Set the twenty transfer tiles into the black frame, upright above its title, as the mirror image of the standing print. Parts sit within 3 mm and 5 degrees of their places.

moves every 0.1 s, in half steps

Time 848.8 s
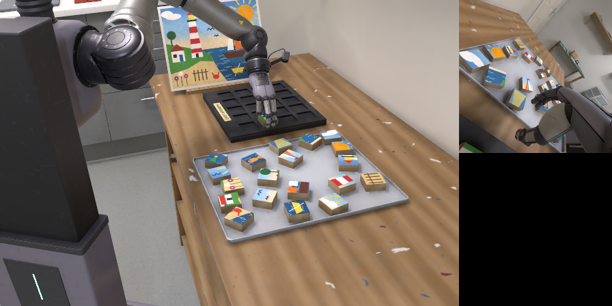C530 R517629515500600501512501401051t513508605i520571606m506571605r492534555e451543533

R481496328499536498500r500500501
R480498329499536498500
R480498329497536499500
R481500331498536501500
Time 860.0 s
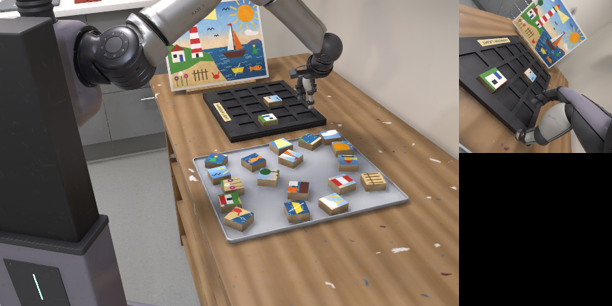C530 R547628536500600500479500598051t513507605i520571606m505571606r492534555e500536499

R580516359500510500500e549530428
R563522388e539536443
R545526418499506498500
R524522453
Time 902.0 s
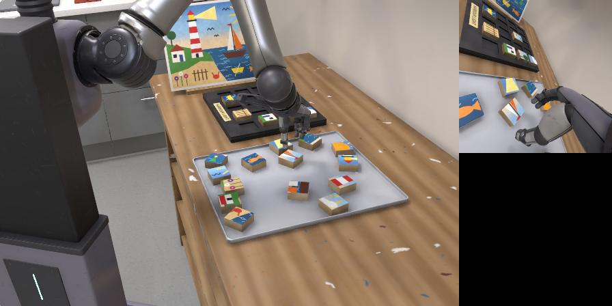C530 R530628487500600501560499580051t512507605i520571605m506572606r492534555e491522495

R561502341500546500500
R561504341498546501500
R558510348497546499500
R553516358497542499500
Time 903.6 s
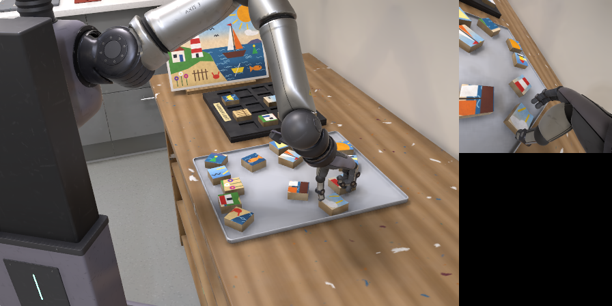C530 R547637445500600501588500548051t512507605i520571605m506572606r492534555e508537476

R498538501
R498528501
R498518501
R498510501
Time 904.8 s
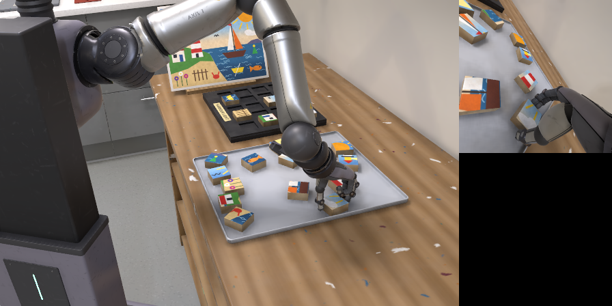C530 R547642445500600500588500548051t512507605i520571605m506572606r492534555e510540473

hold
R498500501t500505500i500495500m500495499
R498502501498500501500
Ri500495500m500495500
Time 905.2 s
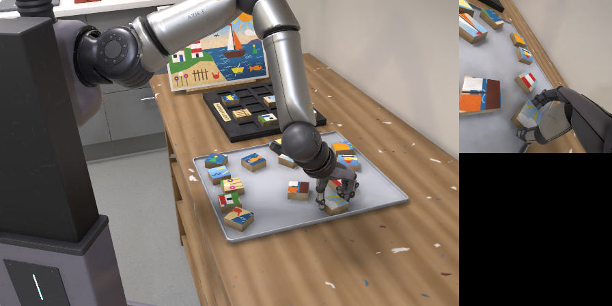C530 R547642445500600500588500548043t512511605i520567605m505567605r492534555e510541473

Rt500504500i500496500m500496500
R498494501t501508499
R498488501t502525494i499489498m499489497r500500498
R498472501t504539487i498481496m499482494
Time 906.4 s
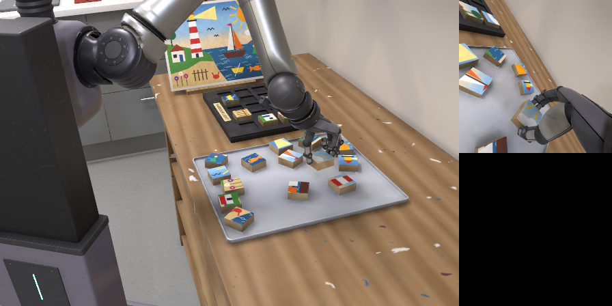C530 R542629471500600498590501544040t512512604i520565605m505565605r492534549e496525491

R464496669497506502500t501509499
R464498669497506502500t501514498i499494500m500494499
R464498669497506502500t502520496i499490499m500491498r500501499
R464500669497506502500t502522495i499489498m500490497
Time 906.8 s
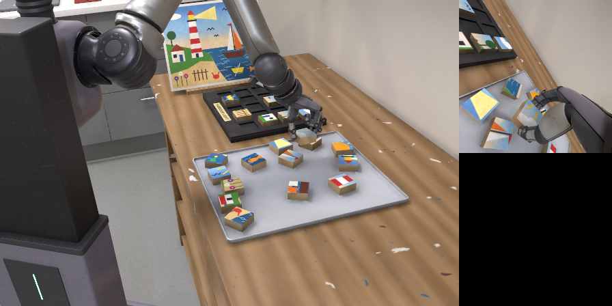C530 R537628498498600495591503541039t512513604i520565605m506565605r492535548e483522505

R464500669497506502500t502521496i499489498
R464500669497506502500t501518497i499490499m500491498r500501499
R464498669497506502500t501517497i499491499
R464498669497506502500t501515498i499492499m499493499
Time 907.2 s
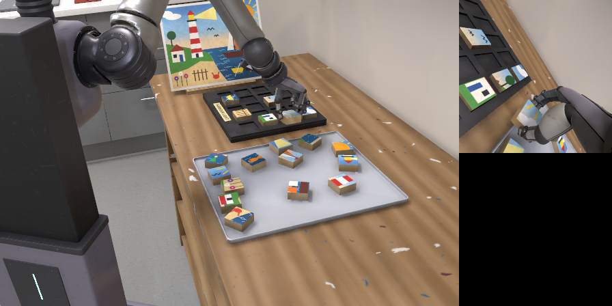C530 R532629522497600493592505538039t512513604i520564606m506565605r492536547e471523515

R464498669498506501500t501513498i499493499m499494499
R464498669498506501500t501511499i499494499
R464498669498506501500t501510499i500495499m500495499
R466498668497506502500
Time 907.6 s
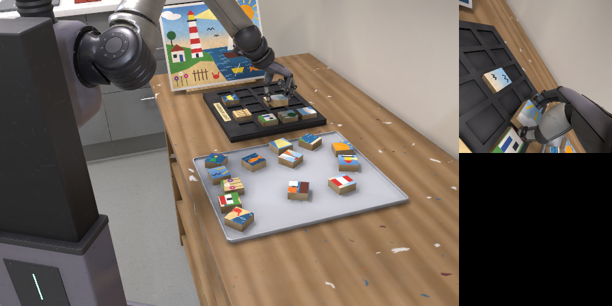C530 R526629553496600491594507534040t512512605i520564605m505565605r492536547e465526521

R466498668497506502500t501512498e502552537
R466498668497506502500t501514498i499494499m500494498e509564539
R465500666498506501500t501515498e512582545
R467504662498506501500t501516497i499493499m500493498
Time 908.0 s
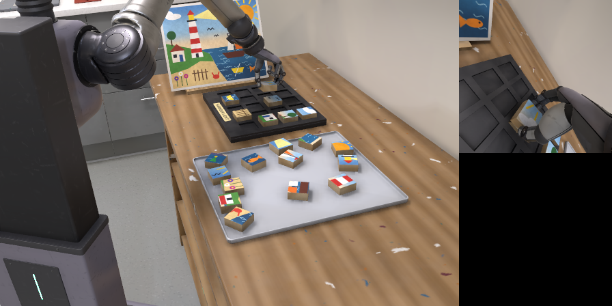C530 R522629577495599489595509531039t512513605i520564605m505565605r492536547e466536527

R468508652498506501500i499492499
R474510622t502517497m500492498
R480512587500502500500
R488508548t501516497
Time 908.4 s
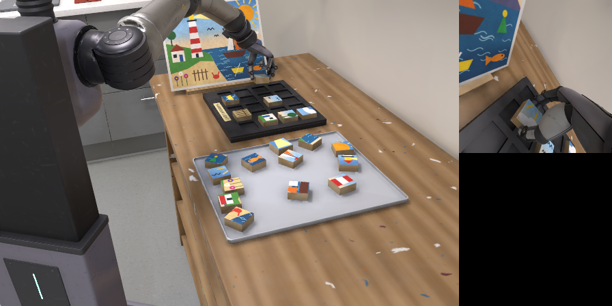C530 R517632599493599487595510528039t513513604i520565605m506565605r492536547e468555533

hold
hold
hold
hold
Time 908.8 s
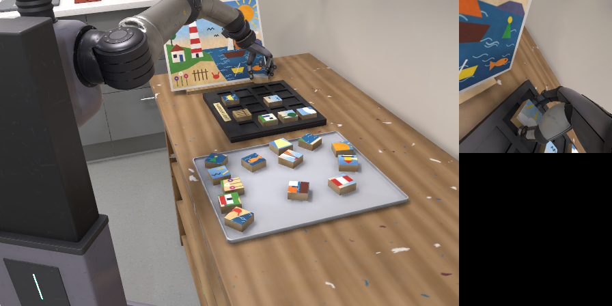C530 R517632601494599488595510528039t513513604i520565605m506565605r492536547e468559534

hold
hold
hold
R498496497
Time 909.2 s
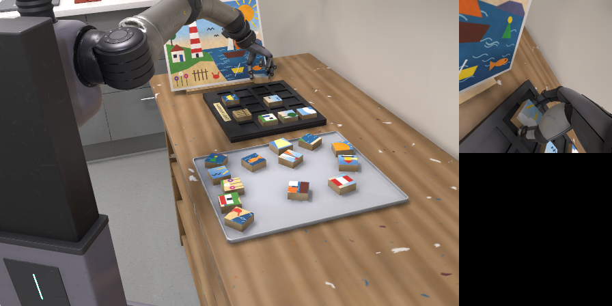C530 R517632601494599488595509528039t513513604i520565605m506565605r492536547e468560534

R497496495t501515498m499493499
hold
hold
Rm500493498
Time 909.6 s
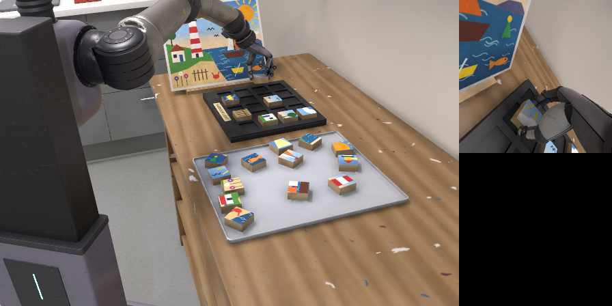C530 R517632600494599488595509528039t513513605i520565605m505565605r492536547e468559534

Rt501514498i500493499
Rm500494498
R497506499t500513498
R497522499500502500500
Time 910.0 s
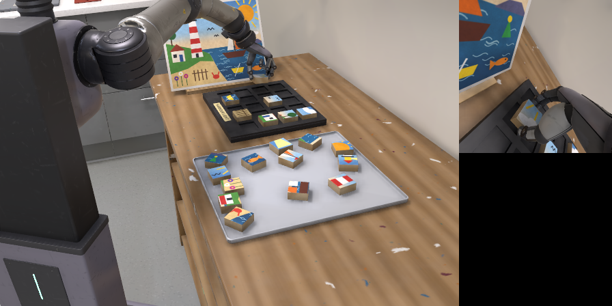C530 R517633600494599488595509528039t512513605i520564605m505565605r492536547e468559534

R497534499
R499536498t501514498
R499526498
R500514500
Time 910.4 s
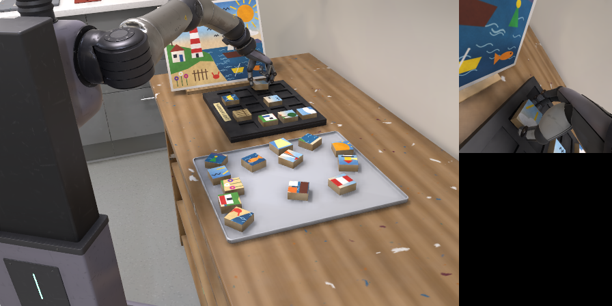C530 R517638600493599488596510527039t512513605i520564605m505565605r492536547e468564534

R499506503502500499500
R502502506504500499500
R501504504511500495500
R496506498520500490500
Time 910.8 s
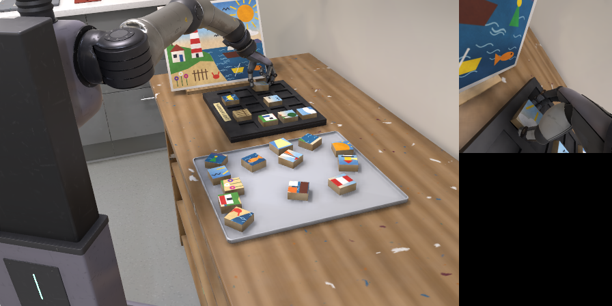C530 R517639601495599491596508527039t512512605i520564605m505564605r492536547e469565534

R496506493523498488500t502515498m500494499
R496506493t502517497i499493499m500494499
hold
R496500498503500498500
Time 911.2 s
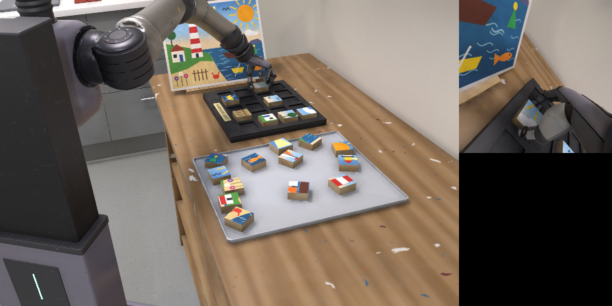C530 R517640601499600500596501529039t512512605i520564605m505564605r492536547e464559535

hold
R497498499t501516498
hold
Rt501511498i500495499m500495499
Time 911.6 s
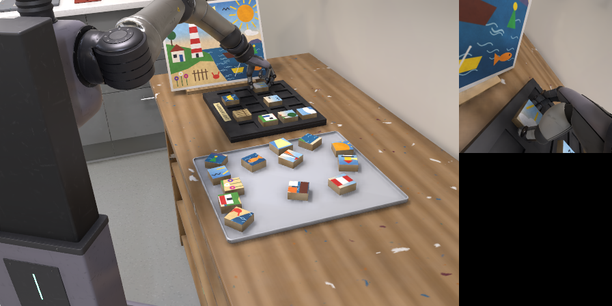C530 R517640601500600500596500528039t512513605i520564605m505564605r492536547e464559535

R496498498t500504500i500498500m500498500
R495498496t500499500i500501500m500501500
R495494496t500498500i500502500m500502500
R496488498t500497500i500503500m500503500
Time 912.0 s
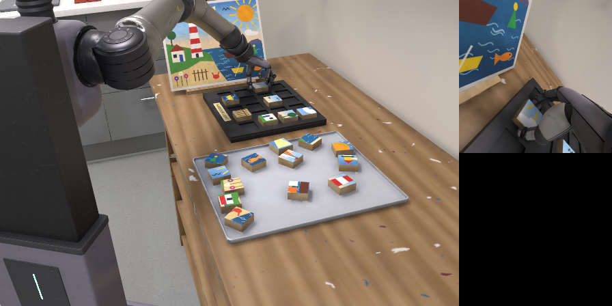C530 R517640600500600500596500528043t512510605i520566605m505567605r492536547e464558535

R498472497t500496500i500504500m500504500
R499458496i500504500m500504500r500499504
R500450481500504500500i500503500r500497505
R502448458500510500500r500498506
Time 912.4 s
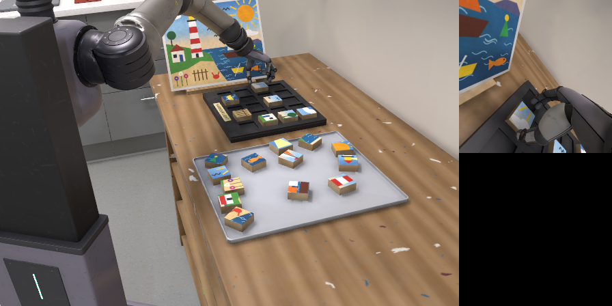C530 R517634599500600500596500527051t512507605i520571605m505571605r492534551e463554534

R506456417500522500500r500499505
R511464378500532500500
R517476346500540500500t501500500r500500502
R519484328499546498500
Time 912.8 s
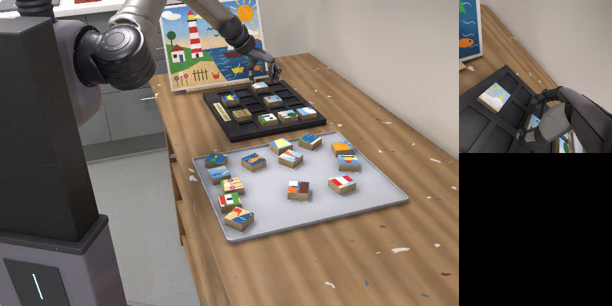C530 R519629580500600501599500511051t512507605i520571605m505571605r492534555e458541531

R521492319497548499500r500500501e472440475
R520494318497548499500
R520496318498548501500
R519498316500548500500
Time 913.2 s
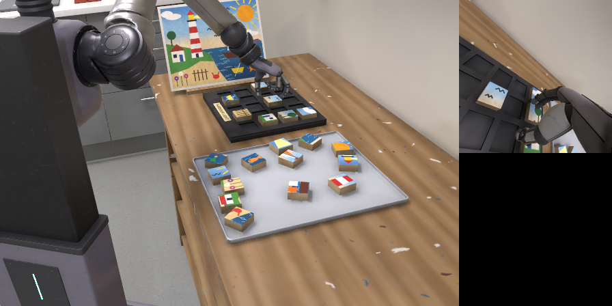C530 R523628551500600500599500484051t513507605i520571605m505571605r492534555e453532528

R519498316500548500500
R518498319499548498500
R518500319497548499500
R519504320498548501500
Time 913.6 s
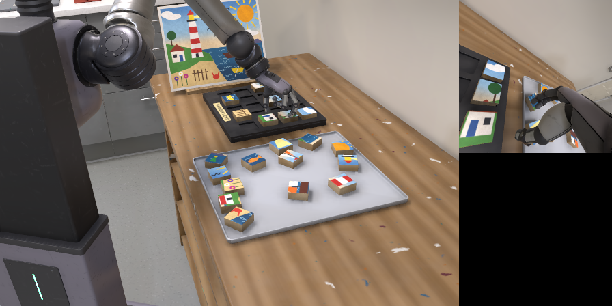C530 R526628526500600501592500462051t513507605i520571605m505571605r492534555e455528525

R517510324498546501500
R516516337500544500500
R512522368499536498500
R508526406499526498500
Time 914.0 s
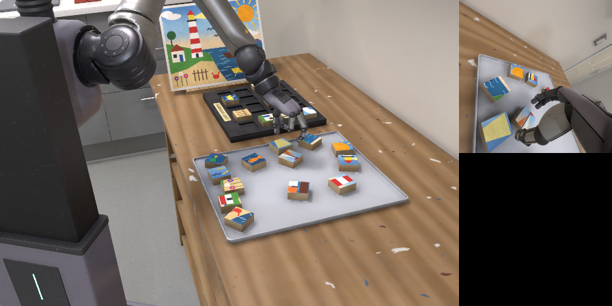C530 R529631497500600501579501439051t513507605i520571605m505571605r492534555e464529523

R503520446
hold
hold
hold
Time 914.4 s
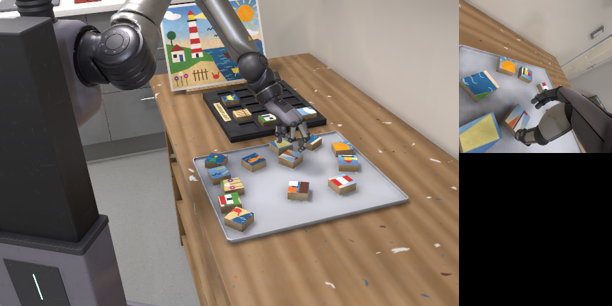C530 R530633492500600500576500435051t513507605i520571605m505571605r492534555e467531524

hold
hold
hold
hold
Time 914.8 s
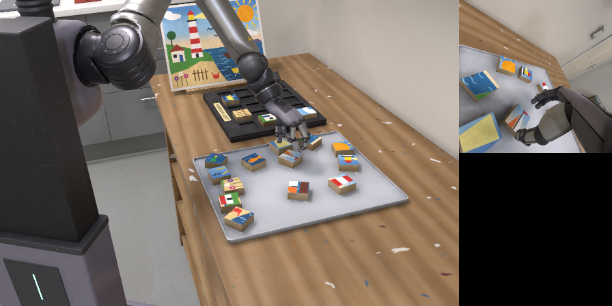C530 R530633492500600500576500435051t513507605i520571605m505571605r492534555e467532524

R499500503
hold
hold
hold
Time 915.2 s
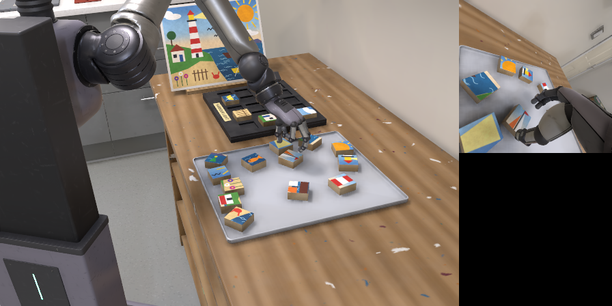C530 R530634493500600500576500436051t513507605i520571605m505571605r492534555e467532524

hold
R497516499
R497532499
R497542499
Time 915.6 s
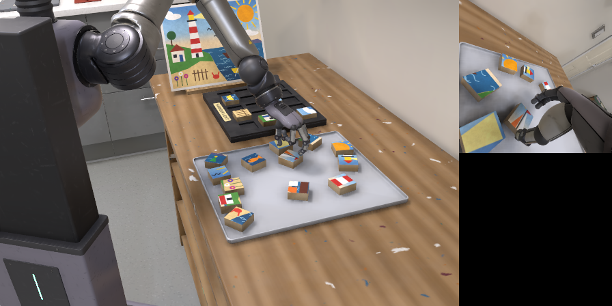C530 R530637492500600500576500435051t513507605i520571605m505571605r492534555e468534525

R499540498
R499530498
R499520498
hold
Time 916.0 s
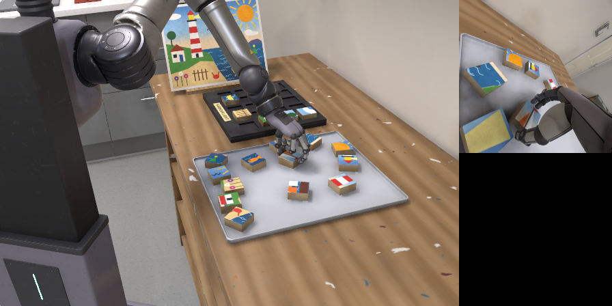C530 R530642492500600500576500435051t513507605i520571605m505571605r492534555e470539527

hold
hold
hold
R498500501t500504500i500495500m500495500
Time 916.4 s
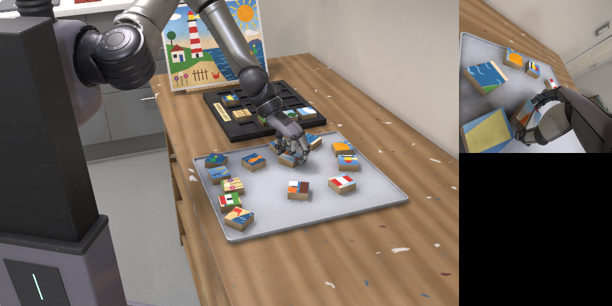C530 R530642492500600500576500435051t513507605i520571605m505571605r492534555e470540527

hold
Rt500504500i500495500m500495500
Rt500504500i500496500m500496500
R497496499t500504500
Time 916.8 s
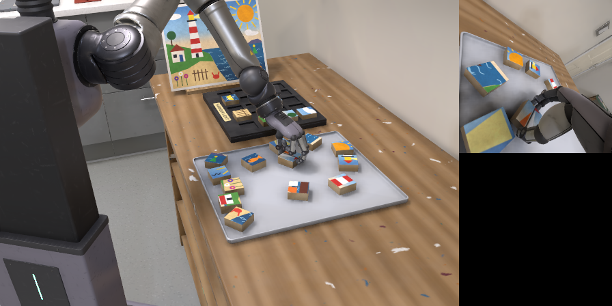C530 R530642492500600500576500435042t513511605i520565605m505565606r492534555e470540527

R497488499t500508499i500496499m500496499
R497472499t501525495i499489498m500489497r500500498
R498456501t503538487i498482495m499482493
R496444517498496501500t503534489i498483496m499483494r500500497
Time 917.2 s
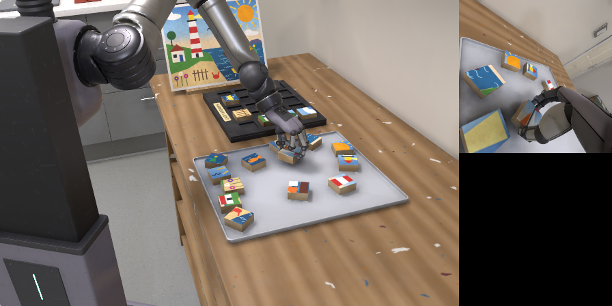C530 R530638493500600500576500436038t513514604i520564605m505564605r492534554e469537526

R496438541499488503500t503530491m499484495
R491444582498476504500t502524494i499486498m500487497r500500498
R487456620499464506500t501518497i500490499m500490498r500500498e456456483
R485470653499454506500t501514498i500492499m500492498r500500498e461472492
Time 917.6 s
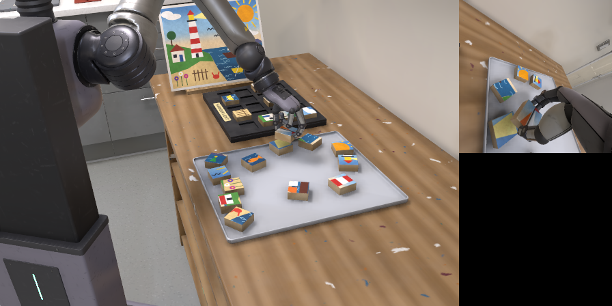C530 R528630506498600499585501447039t513513605i520564605m505564605r492534551e462529523

R484482670499448506500t501510498i500494499m500494498r500500498e472484497
R484492677497446507500t501508499i499495499m500495499r500500498
R482496681497446507500t501507499i500496499m500496499r500501498
R480498682497446507500t500509499
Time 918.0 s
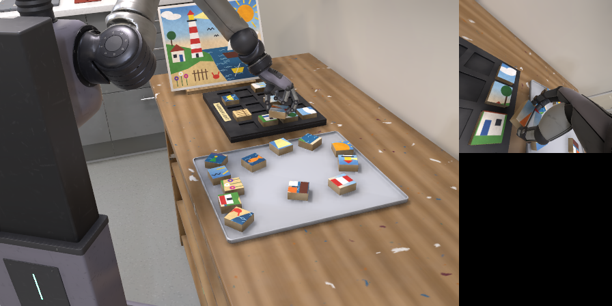C530 R526629535495600496596504474040t513511604i520564605m505564605r492534549e459527524

R480498682497444507500t501514498i500494499m500494498r500501499
R480500682497444507500t501518497i499491499m500491498r500501499
R482502681497444507500t501520497
R483504676496448505500t501519497
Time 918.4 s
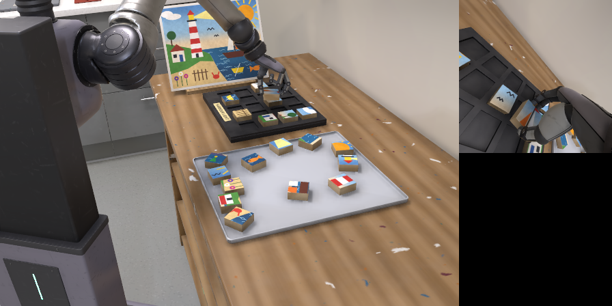C530 R523629564493599491600508505039t513512604i520564605m505564605r492536548e462532526

R484508663496452505500t501518497
R487512630497460502500t501515498i499492499m500492498r500501499
R491516592498472501500t501514498i499493499m500493498
R493512552500484500500t500512498
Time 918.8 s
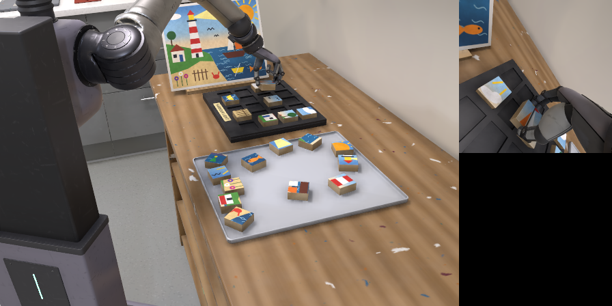C530 R522631585493599487596510525039t513512605i520564605m505564605r492536547e468543530

Ri500494499m500494498
Rt500511499m500494499
Rt501513499
Rt501514498i499494499
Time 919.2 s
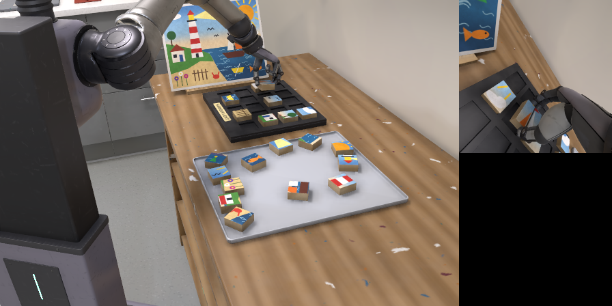C530 R521632587493599487596510527039t513512605i520564605m506564606r492537547e468546530

Rt501515498m500493498
Rt501513498
Rm499494498
R496496498
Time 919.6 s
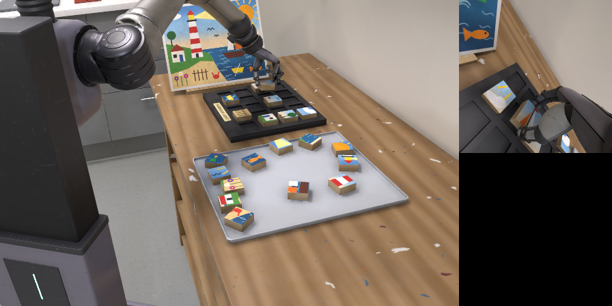C530 R521632587493599488596510527039t513512605i520564605m505564605r492537547e468546530

Rt501512498
Rt501514498
Rt501515498i499493499m500493499
Rt501516498
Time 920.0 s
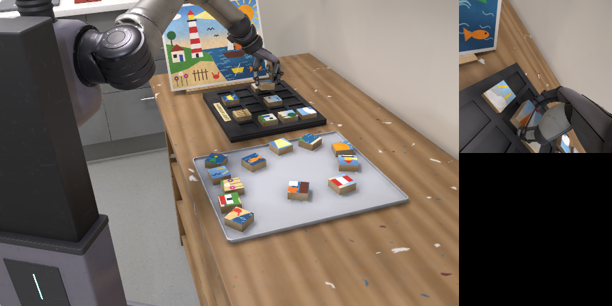C530 R521632586493599488596510527039t513512604i520564605m505564605r492537547e468545530

Rm500493498
Rt501515498
R497506499t501513498i500493499
R499522498501498502500m500494498
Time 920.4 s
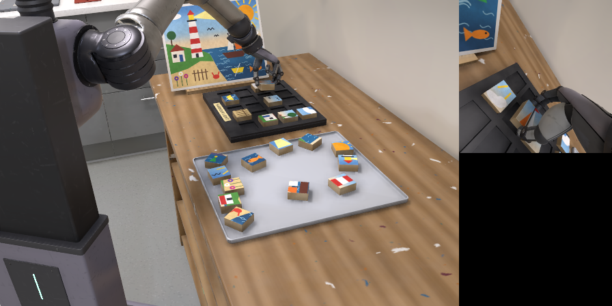C530 R521632586493599488596510527039t513512605i520564605m505564605r492537547e468545530

R499534498i500494499
R499534498t500513498m500494499
R497526499502500499500t500514498i499493499
R498514501
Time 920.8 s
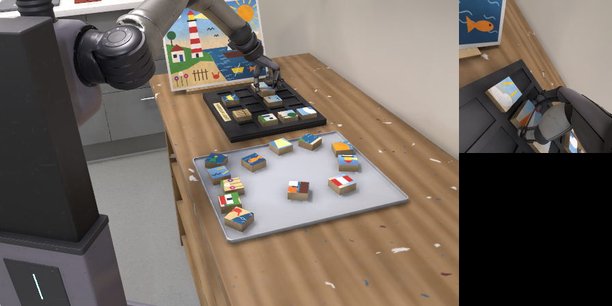C530 R521638587493599488596510528039t513512605i520564605m505564605r492537547e469549531

R499506503
R502500506503500498500
R499502503510500493500
R496508498521498489500
